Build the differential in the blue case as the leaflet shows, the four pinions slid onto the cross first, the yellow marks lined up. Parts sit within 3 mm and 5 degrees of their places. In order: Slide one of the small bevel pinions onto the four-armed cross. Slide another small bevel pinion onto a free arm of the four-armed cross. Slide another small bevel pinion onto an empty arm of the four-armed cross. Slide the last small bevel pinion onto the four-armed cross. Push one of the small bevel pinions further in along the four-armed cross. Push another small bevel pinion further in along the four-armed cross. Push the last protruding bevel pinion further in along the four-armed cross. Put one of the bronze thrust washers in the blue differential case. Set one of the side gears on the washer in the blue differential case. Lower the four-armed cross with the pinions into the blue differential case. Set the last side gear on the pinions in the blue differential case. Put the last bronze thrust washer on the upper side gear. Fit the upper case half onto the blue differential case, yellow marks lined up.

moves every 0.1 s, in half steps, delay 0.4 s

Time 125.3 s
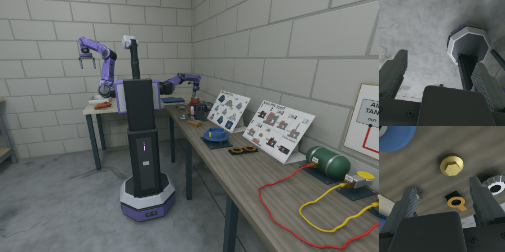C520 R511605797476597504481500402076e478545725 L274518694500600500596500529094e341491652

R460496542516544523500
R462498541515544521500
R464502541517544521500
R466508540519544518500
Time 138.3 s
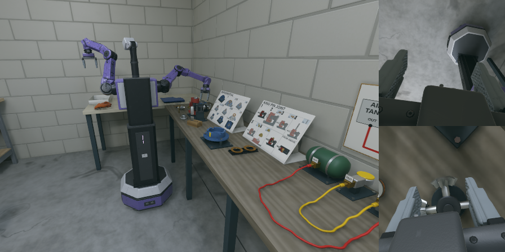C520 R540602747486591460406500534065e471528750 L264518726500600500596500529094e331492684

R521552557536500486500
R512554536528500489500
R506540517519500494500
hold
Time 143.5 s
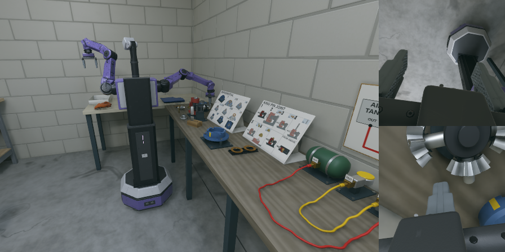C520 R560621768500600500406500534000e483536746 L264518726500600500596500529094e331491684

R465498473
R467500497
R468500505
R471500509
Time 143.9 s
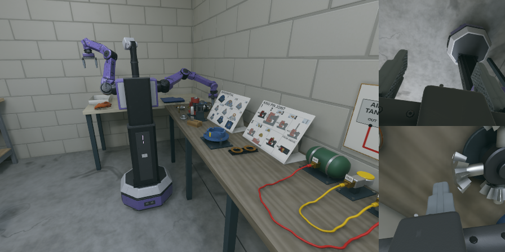C520 R564621753500600500406500534000e487535743 L264518726500600500596500529094e331492684

R477500507
R485500505
R494500499
R502500473
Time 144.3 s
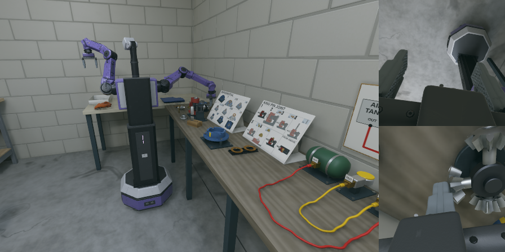C520 R559621752501600500406501534000e483532745 L264518726500600500596500529094e331492684

R503500442
R484500413
R459498401
R430498415e458462505
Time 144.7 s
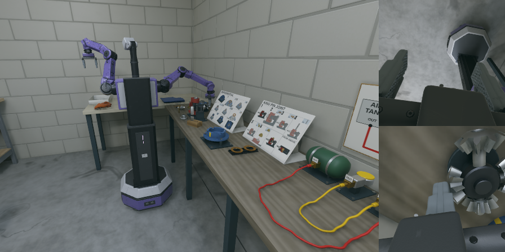C520 R556621753501600500406501534000e480530746 L264518726500600500596500529094e331492684

R409498443e441462513
R403500481e433468519
R412500510e433474519
R442500525
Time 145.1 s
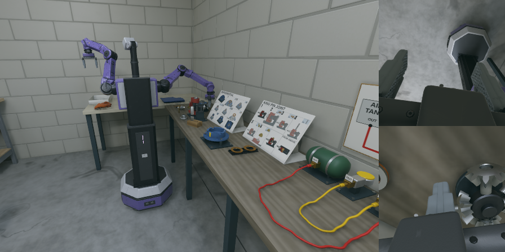C520 R553621739501600500406501534000e480527744 L264518726500600500596500529094e331492684

R473500533
R497500533
R508500533
R509500529
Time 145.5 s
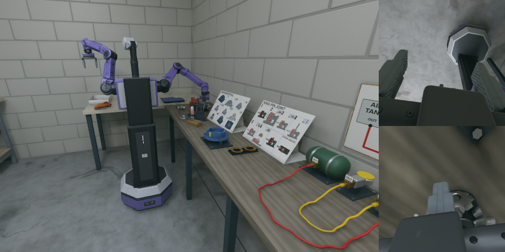C520 R539621736501600500406501534000e470521746 L264518726500600500596500529094e331491684

R507500523
hold
R502500508
hold
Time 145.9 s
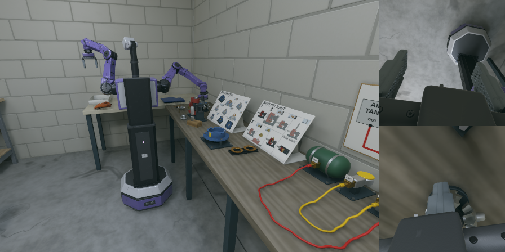C520 R537621741501600500406501534000e466521748 L264518726500600500596500529094e331491684

hold
hold
R499480496
R499462496500500500523
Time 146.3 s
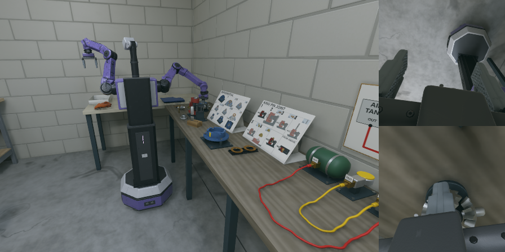C520 R538621743501600500406501534000e467521748 L264518726500600500596500529094e331491684

R508448519
R517446547500500500528
R527448572
R531450583500500500523e505510503
R532452585e511514504
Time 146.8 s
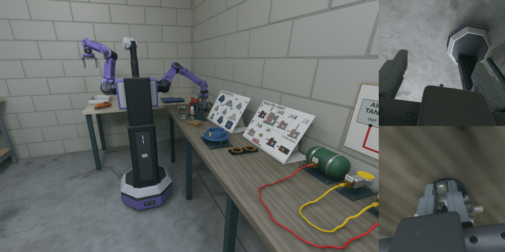C520 R538618743501600500406501534023e466520748 L264518726500600500596500529094e331491684

R530454579
R519466557
R511480530
hold
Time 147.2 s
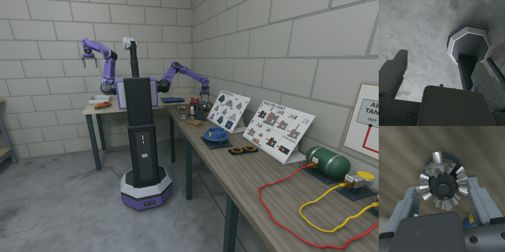C520 R542609755501600500406501534069e465519747 L264518726500600500596500529094e331492684

hold
hold
hold
R496470501506494499500
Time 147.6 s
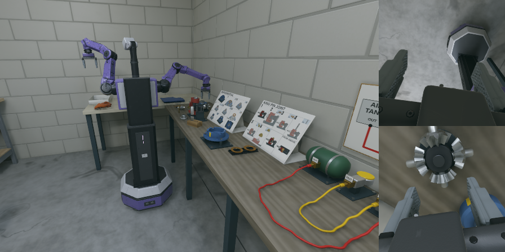C520 R545604763501600500406501534069e467521748 L264518726500600500596500529094e331492684

R493438504514486497497
R489400505521478493500
R484380502525474492500e464428457
R478374501527474494500e460428450
R469380501530472495496e459430446
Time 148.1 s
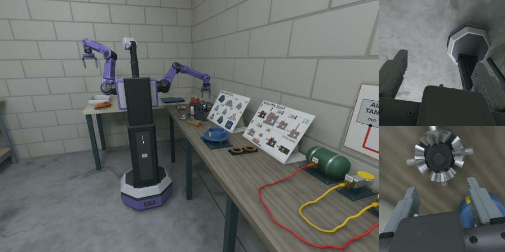C520 R545602764501600502405500533069e467520747 L264518726500600500596500529094e331492684

R455396500530472497500
R440412497530472497500
R423432493531472499500
R405450489531472499496e428448436
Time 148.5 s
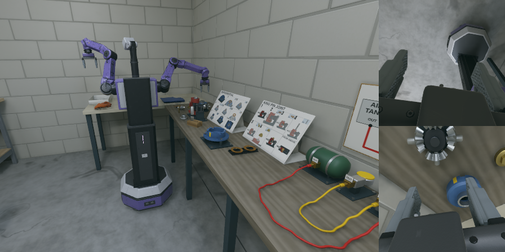C520 R542583764504599516402501519062e461509741 L264518726500600500596500529094e331492684

R388468486529472502500e420456436
R373482484529472502500e411466442
R365492483530470504500e405480454
R365496481530472506496e408492464
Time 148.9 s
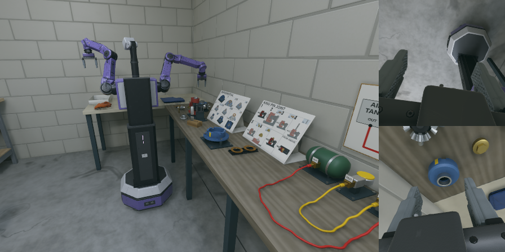C520 R532568764501594534400500503058e453498731 L264518726500600500596500529094e331492684

R383498483524476507500e420500475
R407500486520480506500e437506486
R443500492e462506496
hold
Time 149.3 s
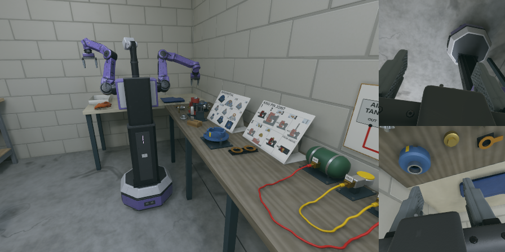C520 R512565761494587549401501487054e438492721 L264518726500600500596500529094e331492684

R492502500
R498502500
hold
hold
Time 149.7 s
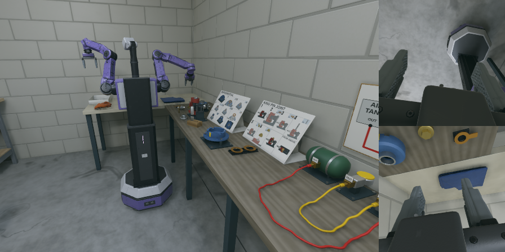C520 R498564759487581557403501477054e427492717 L264518726500600500596500529094e331492684

B499500500
B496500500
B491500500
B486500500
B481500500
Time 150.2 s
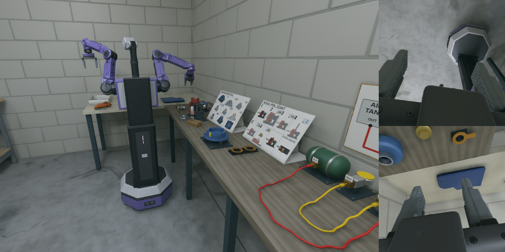C520 R497565759486581557403500476054e426493718 L264518726500600500596500529094e331492684

B476500500
B472500500
B468500499
B463500499
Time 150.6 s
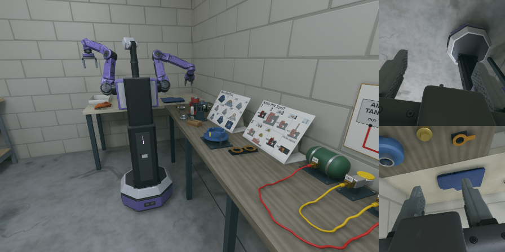C520 R498565756486581557403500476054e427493715 L265519723500600500596500529094e332492681

B459500499
B455500500
B451500500
B447500499
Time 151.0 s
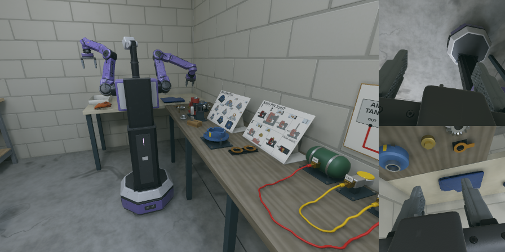C520 R501565745486581557403500476054e430493704 L268518712500600500596500529094e335492670

B444500499
B440500499
B437500500
B435500499
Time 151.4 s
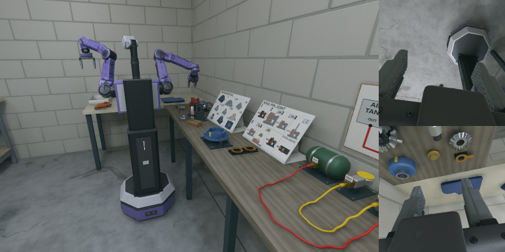C520 R507565727486581557403500477054e436493686 L274518694500600500596500529094e341492652

B433500499
B430500499
B428500499
B426500499
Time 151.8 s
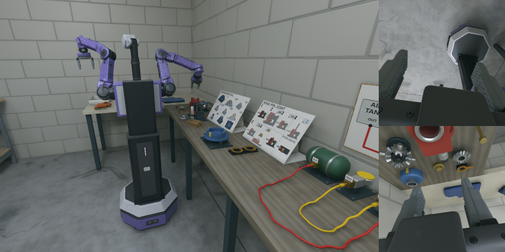C520 R514565702487581557403500477054e443493662 L281518671500600500596500529094e348492628

B425500499
B424500499
B423500499
B423500499
